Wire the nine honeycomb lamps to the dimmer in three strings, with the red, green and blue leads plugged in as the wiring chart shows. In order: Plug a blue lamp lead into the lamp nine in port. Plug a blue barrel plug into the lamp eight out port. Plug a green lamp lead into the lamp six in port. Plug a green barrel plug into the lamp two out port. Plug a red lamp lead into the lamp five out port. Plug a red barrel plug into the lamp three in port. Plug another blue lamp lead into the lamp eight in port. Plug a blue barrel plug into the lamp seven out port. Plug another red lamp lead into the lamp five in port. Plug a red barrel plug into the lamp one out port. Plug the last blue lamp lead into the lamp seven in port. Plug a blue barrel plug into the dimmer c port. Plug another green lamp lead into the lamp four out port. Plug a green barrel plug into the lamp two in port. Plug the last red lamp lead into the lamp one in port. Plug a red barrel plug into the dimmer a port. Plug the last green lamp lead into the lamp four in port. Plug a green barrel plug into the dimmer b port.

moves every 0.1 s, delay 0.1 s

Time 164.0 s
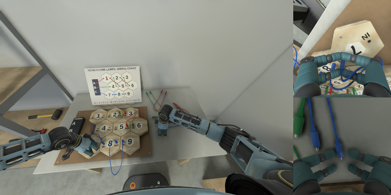C549 R524672325498600501497501400025t518479609i519520609m481520609r481480609e584601281 L420655293518597514423505564000t519504610i519493610m481490603r481508602e370560236 E495548

hold
hold
hold
hold
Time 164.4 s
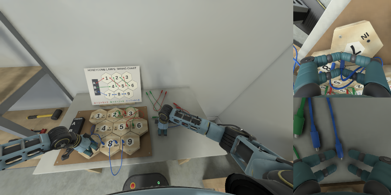C549 R524671325498600500497500400025t518479609i519520609m481520609r481480609e585601281 L420655293517598513423505564000t519504610i519493610m481490605r481507603e370560236 E495548

Rt500499501
L500506500
L500503500
Rt500500501 L500501500
Lt500495497i500507495m500505500r500497502
Lt500495496i500508494m500506499
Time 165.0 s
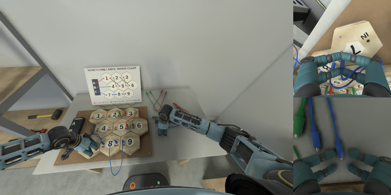C549 R524671325498600500497500400024t518480609i519521609m481520609r481480609e585601281 L420654292517598513423505564000t519504610i519493610m481491607r481508605e370560235 E495548

Li500509494r500496500
Rt501499501 Lt500494495i500509493m500507497r500495499
Lm500507497
Ri500501502
L500501500t500494496i500509493
L500497500
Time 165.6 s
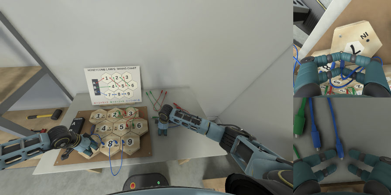C549 R524671325498600500497500400024t520481609i519521609m481520609r481480609e585601281 L420654292517598512423505564000t519504610i519493610m481491607r481507606e370560235 E495548

L500493500
Rt499498502 L501490500
L501485500
L501482499
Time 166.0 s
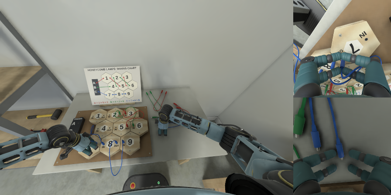C549 R524671325499600500497500400024t519480609i519521609m481520609r481480609e585600280 L420651292517598512423506564000t519504610i519493610m481491609r481508607e370559234 E495548

Ri500500502 L501482499
L501485499
Rt500498501 L501490500
L501494500
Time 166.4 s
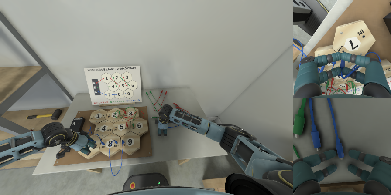C549 R524671325498600500497500400024t519480609i519520609m481520609r481480609e585601280 L420646292517598512423506564000t519504610i519493610m481491609r481508607e370558231 E495548

Ri500500501
hold
hold
L502501501497500500500
L503503502493500500500
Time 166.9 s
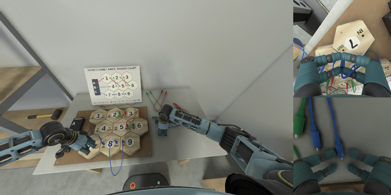C549 R524671325499600500496500400024t519480609i519520609m481520609r481480609e585601280 L420645292517598511423506564000t519504610i519493610m481491609r481508607e370558231 E495548

L503507502
Rt499498501 L502511501
L501514499
L501514499
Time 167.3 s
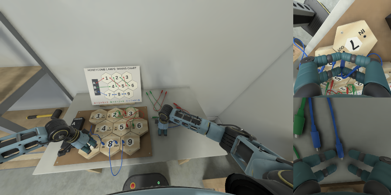C549 R524671325498600500496500400024t518480609i519520609m481520609r481480609e585601280 L421649292517598505423510563000t519504610i519493610m481491609r481508607e370559236 E495548

L500512499
L501510500
L501507500
Rt501498502 L501505500
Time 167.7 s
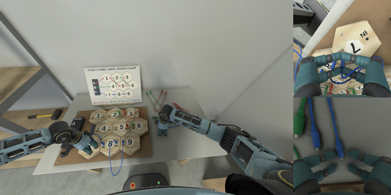C549 R524671325498600500496500400024t518480609i519520609m481520609r481480609e585601280 L421652292517598505423510563000t519504610i519493610m481491609r481508607e371560237 E495548

L500504500
L500503500
L501502500
hold
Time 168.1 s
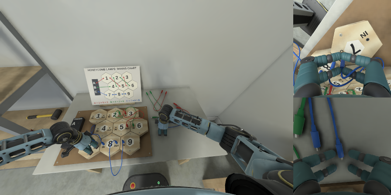C549 R524671325498600500497500400024t519480609i519520609m481520609r481480609e585601280 L421653293517598506423510563000t519504610i519493610m481491608r481508607e371561238 E495548

hold
hold
Rt500499502 L501503499
L501505499
L501508499
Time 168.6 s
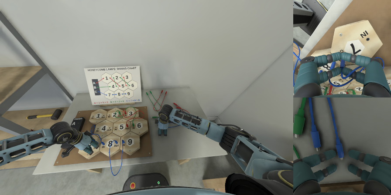C549 R524671325498600500497500400024t519480609i519520609m481520609r481480609e585601280 L421654293517598506423509563000t519504610i519493610m481491608r481508607e371561238 E495548

L500511498
L500514498
Rt500499501 L500517498
L500517499
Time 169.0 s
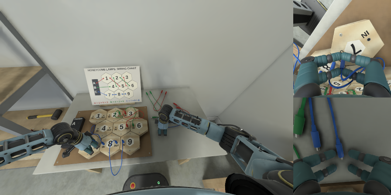C549 R524671325498600500497500400024t519480610i519520609m481520609r481480609e585601281 L421655293517598507423509564000t519504610i519493610m481491605r481507603e370561239 E495548

L499516499t500495497i500508495m500506501r500497503
L498511499t500496497i500507496m500506501r500499506
L497507499i500507495r500499506
L498506499t500495496i500508494m500507500r500498505
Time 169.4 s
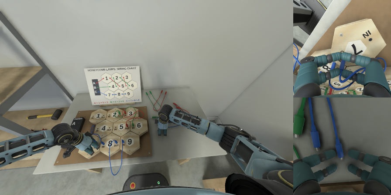C549 R523671325498600501497500400024t519479609i519519609m481520609r481480609e584601281 L421655293518598508424509564000t519504610i519493610m481489605r481506601e370561239 E495548

Li500509494r500497505
Ri500501501 Lt500494496i500509494m500508499r500497504
L499507499i500510493r500496503
Lt500494495
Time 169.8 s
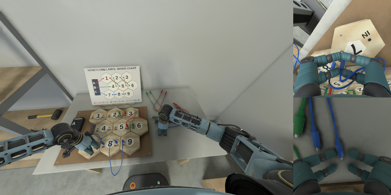C549 R524671325498600500497500400024t519480609i519520609m481520609r481480609e585601281 L421655293517598507423509564000t519504610i519493610m481489606r481506602e370561239 E495548

Rt500499500i500501501
L499506499
L499502499
Rt500500501i500502501 L500501499t500494496
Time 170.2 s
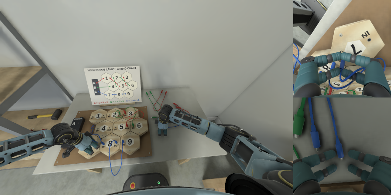C549 R524672325498600500497500400024t519480609i519520609m481520609r481480609e585601281 L421655293517598507423509564000t519504610i519493610m481490607r481507603e370561238 E495548

Lm500508497
hold
Lm500508496
Ri500501502
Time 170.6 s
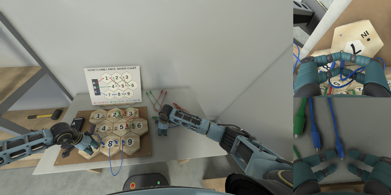C549 R524671325498600500497500400024t519480609i519521609m481520609r481480609e585601280 L421654293517598506423509564000t519504610i519493610m481490608r481507605e371561238 E495548

hold
L500503499
L500500499
L500497499
L500493499
Ri500500502 L501490499
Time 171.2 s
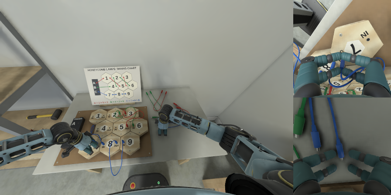C549 R524671325498600500497500400024t519480609i519520609m481520609r481480609e585601280 L421653293517598506423509563000t519504610i519493610m481491608r481507607e371561237 E495548

L501485499
Rt500498502 L501482499r500495497
L501482499
L501485500
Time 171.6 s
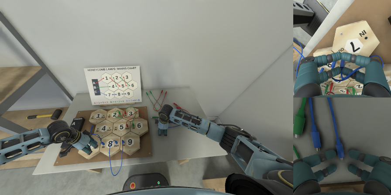C549 R524671325498600500497500400024t518480609i519520609m481520609r481480609e585600280 L421649292517598506423509563000t519504610i519493610m481491609r481507607e370559235 E495548

L501490500
L501494500
hold
hold
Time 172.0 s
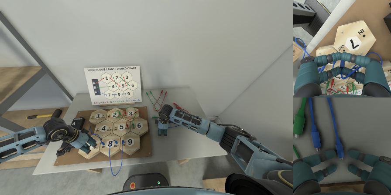C549 R524671325498600500497500400024t518480609i519520609m481520609r481480609e585601280 L421645292517598506423509563000t519504610i519493610m481491609r481507607e370559234 E495548

hold
L498500497498500502500
L496501494497500503500
L496505494
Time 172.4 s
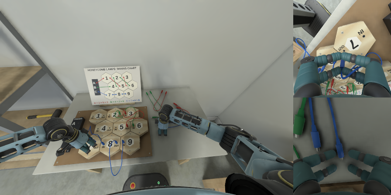C549 R524671325498600500497500400024t518480609i519520609m481520609r481480609e585601280 L421645292516599505423509563000t519504610i519493610m481491609r481507607e370559234 E495548

L498510496
L500514498
Rt501498501 L500514499
L501512500
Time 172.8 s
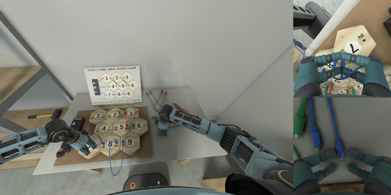C549 R524671325498600500497500400024t519480609i519520609m481520609r481480609e585601280 L420649291514599503423509563000t519504610i519493610m481491609r481507607e370559235 E495548

L501509500
L501507500
L501506500
Rt499498502
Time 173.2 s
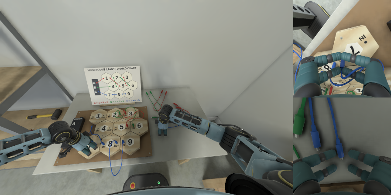C549 R524671325498600500497500400023t520480609i519520609m481520609r481480609e585601280 L420652291514599503423509563000t519504610i519493610m481491609r481507607e371560237 E495548

L500503499
hold
hold
Ri500501502 L501500500
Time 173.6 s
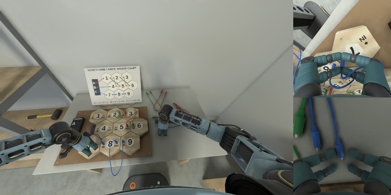C549 R524671325498600500496500400024t519480609i519520609m481520609r481480609e585601280 L419653291514599503423509563000t519504610i519493610m481491609r481507607e371561237 E495548

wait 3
Ri500502501 L501501499
L501503499
L501506500
L501508500
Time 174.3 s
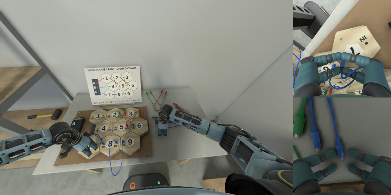C549 R524671325498600500496500400024t519480609i519520609m481520609r481480609e585601280 L419654291514599503423509563000t519504610i519493610m481491609r481507607e371561237 E495548

Rt499497502 L501511499
L500513499
L500513499
Lr500496500
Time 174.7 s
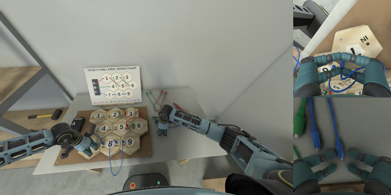C549 R524672325498600500497500400024t518480609i519520609m481520609r481480609e585601281 L419656291515599504423509563000t519504610i519493610m481490608r481507604e371562239 E495548

Ri500501502 L500505499
L500498499
Rt501497502
hold
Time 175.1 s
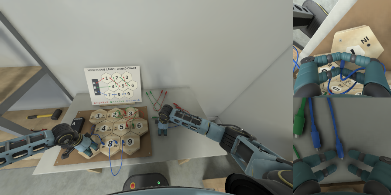C549 R524671325498600500497500400024t517480609i519520609m481520609r481480609e585601280 L419656291515599504423509563000t519504610i519493610m481490608r481507605e371562239 E495548

hold
hold
L500494500
Rt500498502 L500488500
L501484500
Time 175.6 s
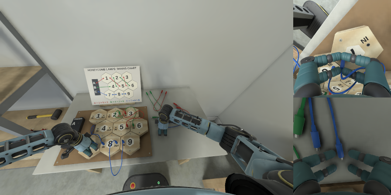C549 R524671325498600500497500400024t518480609i519520609m481520609r481480609e585601280 L419655291514599503423509563000t519504610i519493610m481491609r481508607e371561238 E495548

L501483500r500495497
L502482500m500504497
L501480500
L501480500m500503498r500494494
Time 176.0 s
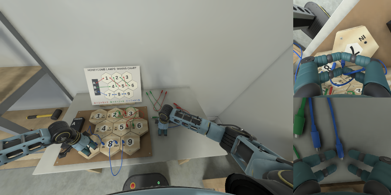C549 R524671325498600500497500400024t518480609i519520609m481520609r481480609e586600280 L420651291514599503423509563000t519504610i519493610m481495607r481508610e371560236 E495548

L501481500r500492491
L501484500r500491490
Lr500494494
hold
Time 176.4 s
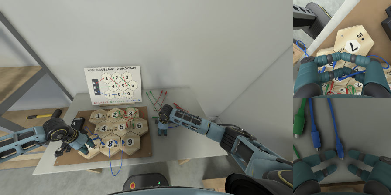C549 R524671325498600500497500400024t518480609i519520609m481520609r481480609e585601280 L419645291514599503423509563000t519504610i519493610m481496605r481507609e370559234 E495548

hold
L501500500
hold
Rt501499501
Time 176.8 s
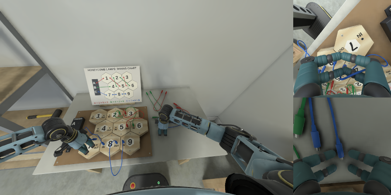C549 R524671325498600500497500400024t518480609i519520609m481520609r481480609e585601280 L419645291514599503423509563000t519504610i519493610m481496605r481507609e370559233 E495548

L501500500
hold
Rt500498502
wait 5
Ri500502501
hold
Rt499497502
hold
Ri500501501
hold
hold
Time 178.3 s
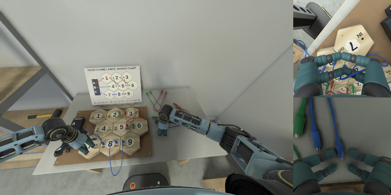C549 R524671325498600500497500400024t519480609i519520609m481520609r481480609e585601280 L420645291514599503423509563000t519504610i519493610m481496605r481507609e370559234 E495548

hold
hold
hold
Ri500501502
hold
hold
Rt500498503
hold
hold
hold
Rt499497502
hold
hold
Ri500501501
Rt501497502
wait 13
Rt501497502
Ri500501501
hold
hold
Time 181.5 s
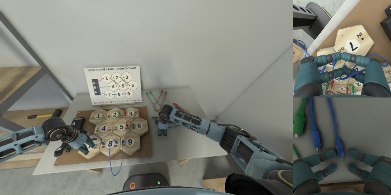C549 R524671325498600500497500400024t519480609i519520609m481520609r481480609e585601280 L420645291514599503423509563000t519504610i519493610m481496605r481507609e370559234 E495548

hold
Rt499497502
hold
hold
hold
hold
hold
hold
hold
hold
Rt500498502
hold
hold
hold
hold
Ri500501502
hold
hold
hold
hold
hold
Rt500499503
hold
Rt500499502
Ri500501501
hold
hold
Rt500498501
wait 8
Rt500498501i500500501
hold
hold
hold
hold
hold
Ri500501501
hold
hold
hold
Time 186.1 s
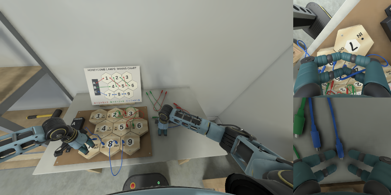C549 R524671325498600500497500400024t519480609i519520609m481520609r481480609e585601280 L420645291514599503423509563000t519504610i519493610m481496605r481507609e370559233 E495548

Rt500499502
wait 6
Ri500500502
hold
R501501499 L502497500
R501496499 L503491500500501501500
R501487500t500499501 L507482500
R501473500 L517472500500503502500
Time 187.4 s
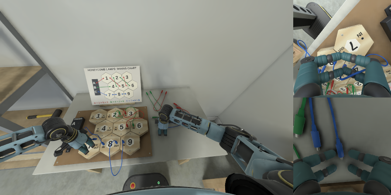C549 R524671324498600500497500400024t519479610i519520610m481520609r481480609e586600280 L420644291514599503423509563000t519504610i519493610m481496605r481507609e370559233 E495548

R505461500500507500500t500501499i500500499 L528465500500504502500
R517458500499527500500 L539466500500504502500
R529461501499547500500t500501499 L546471500500504502500e505499537
R537464502499561500500i500500499 L551478501500504502500
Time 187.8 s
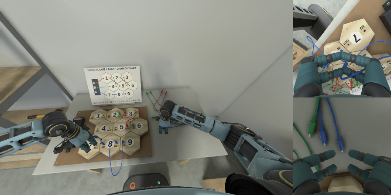C549 R527659325498600500480500402024t519480610i519520610m481520609r481480609e591597279 L429633291512599502426507566000t519504610i519493610m481496605r481507609e371558239 E495548

R541467502499566499500 L554483501500504502500
R542468502499568499500 L555488501500503502500
R542470501498568499500 L556492500500503502500
R542472501499569499500 L556495500500503501500e533504560
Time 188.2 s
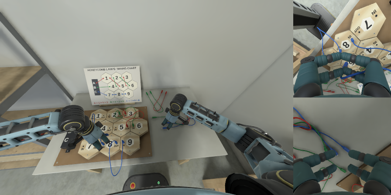C549 R538649325498600501425499434024t519480609i519520609m481520609r481480609e597595275 L444627292509600502428505569000t519504610i519493610m481496605r481507609e374559253 E495548

R541474500499569499500 L557497500500503501500e536502558
R541476500499568499500 L556499501500503501500
R541477500499568499500 L556502501500503501500
R541479499500568499500 L556505501
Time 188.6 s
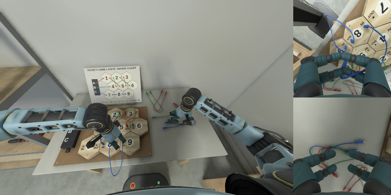C549 R552640326499600500400499508024t519480609i519520609m481520609r481480609e604592269 L463626292507600501430504572000t519504610i519493610m481496605r481507609e386560273 E495548

R540481499500568499500 L556507500500502501500
R540483498500568499500 L555509500500503501500
R538485498500564499500e514489486 L554512500500503501500
R531489498500552499500e513487490 L553515500500503501500
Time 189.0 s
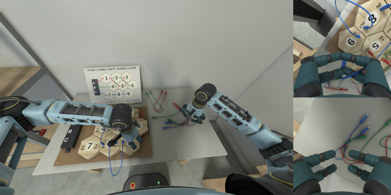C549 R567633326500600500443500582024t519480609i519520609m481520609r481480609e610589262 L484629292504600500433503574000t519504610i519493610m481496605r481507609e408564290 E495548

R522492498500538499500e510489493 L551519500500503501500
R511495499501521499500 L549523500500503501500
R504498499 L546528501500503500500
R500499499 L542533501501504501500
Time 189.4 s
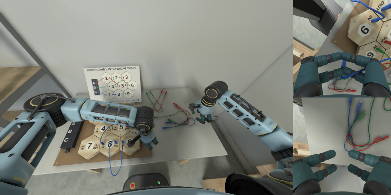C549 R574630325501600500482500598024t519480609i519520609m481520609r481480609e612586260 L501635293502600500435502576000t519504610i519493610m481496605r481507609e427569295 E495548

R499499499500501500500 L537539501501504501500
L528545500501504501500
L519548500500503501500
L509545499
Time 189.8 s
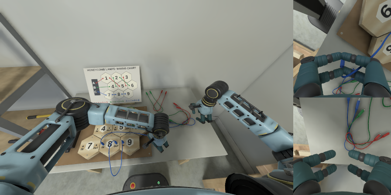C549 R574630325501600500483500599024t519480609i519520609m481520609r481480609e612586260 L513647293500600500438500578000t519504610i519493610m481496605r481507609e438574294 E495548

L502540499
L499531499501501499500
L498523500i500509494r500495495
L498515500t500503500i500500498m500494504r500502499
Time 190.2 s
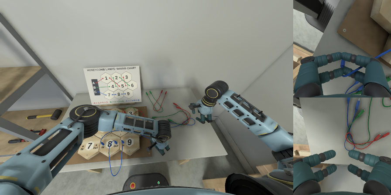C549 R574630326501600500483500599024t519480609i519520609m481520609r481480609e612586260 L515661293500600499440500580000t519504610i519493610m481496605r481507609e443582291 E495548

L499509499t500516502i500487501m500482507r500514502e503501499
L499505499t500520502i500479502m500477507r500520503
Lt500519502
L499500499
